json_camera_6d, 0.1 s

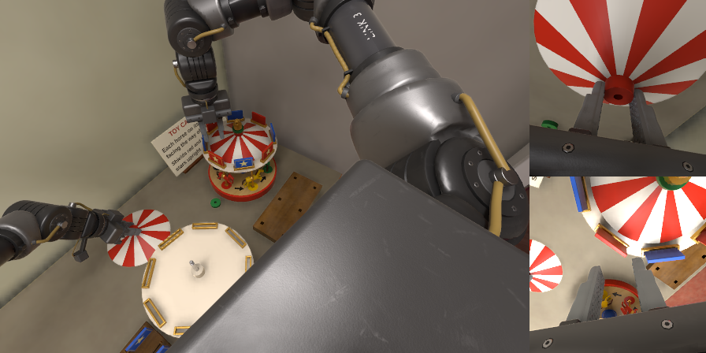R -143 -116 662, 0 60 80, 96 -22 17, 32. L -421 167 756, 24 27 93, -81 -46 35, 28. Base. Camera 760, 0 -60 -80
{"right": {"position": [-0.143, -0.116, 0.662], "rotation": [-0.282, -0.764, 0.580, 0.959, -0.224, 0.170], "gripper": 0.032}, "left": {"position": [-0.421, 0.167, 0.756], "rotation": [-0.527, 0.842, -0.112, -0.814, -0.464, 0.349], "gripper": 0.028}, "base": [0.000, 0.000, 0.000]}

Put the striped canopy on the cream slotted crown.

{"right": {"position": [-0.143, -0.116, 0.662], "rotation": [-0.282, -0.765, 0.580, 0.959, -0.225, 0.170], "gripper": 0.032}, "left": {"position": [-0.421, 0.163, 0.751], "rotation": [-0.527, 0.843, -0.112, -0.815, -0.463, 0.348], "gripper": 0.021}, "base": [0.000, 0.000, 0.000]}
